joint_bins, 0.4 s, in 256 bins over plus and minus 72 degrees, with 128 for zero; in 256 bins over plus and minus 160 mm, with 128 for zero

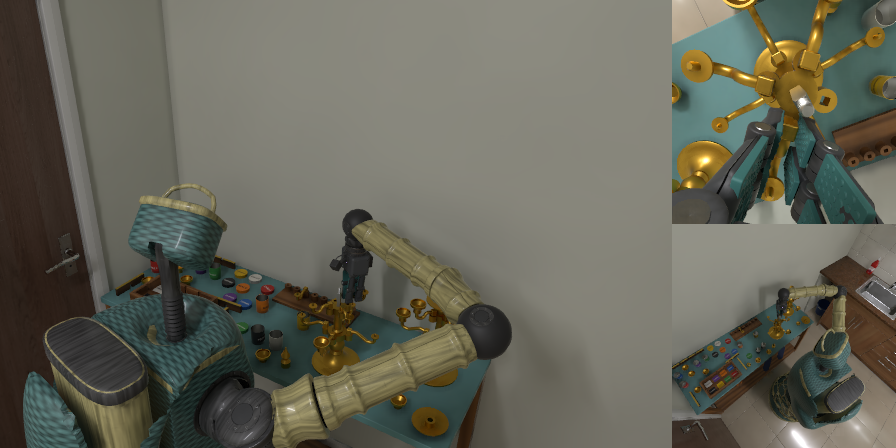R joints 114 37 87 114 -67 -92 -75, 608 -42 244, -1 1 -100, 46 89 1, 13. Torso joints 517. Camera -463 -869 1174, 68 57 -46, 66 -75 4

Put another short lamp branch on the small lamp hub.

126 128 128 129 126 129 129 1 128
